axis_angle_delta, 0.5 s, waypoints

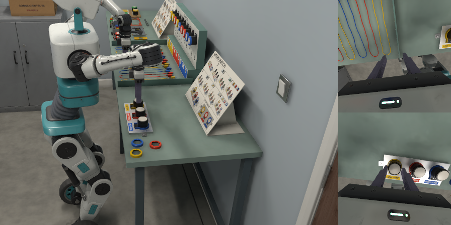R 329 -99 66, 0 0 -100, -14 -99 0, 50. L 330 194 131, 0 0 -100, -13 -99 0, 60. Base. Camera -80 -1683 937, 30 81 -50, 95 -32 5

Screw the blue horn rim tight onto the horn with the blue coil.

right position: -0.5 -3.7 1.8; rotation: 0.00 0.00 1.00 15.5; gripper: 6.7
